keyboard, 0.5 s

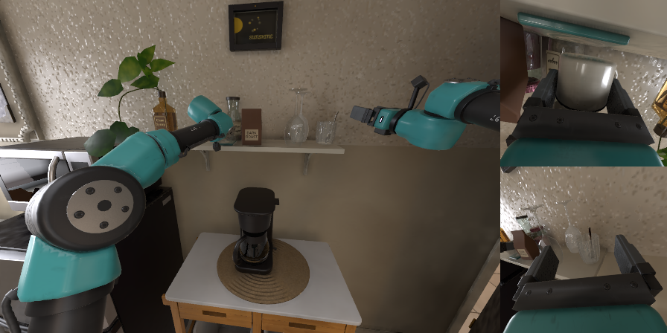R 392 -1 585, -30 -22 93, 95 0 31, 94. L -132 64 741, 8 34 94, -100 -1 9, 77. Camera 1546, 0 31 95, 100 0 0

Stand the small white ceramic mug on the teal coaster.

L> d15 f10 e6 x10
